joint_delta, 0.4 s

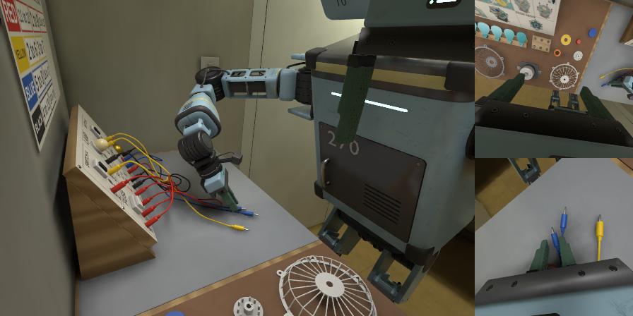R joints 102 54 -110 115 109 -71 -100, 307 -209 19, -48 24 -85, 46 89 0, 21. L joints 148 47 -98 109 122 -101 63, 398 220 369, 0 0 -100, 0 -100 0, 110. Torso joints 464. Base. Camera 621 319 441, -47 -79 -41, -87 48 7

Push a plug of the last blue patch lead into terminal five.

R510501484499503506495499 L502498501499501499501500 T499 B500500500
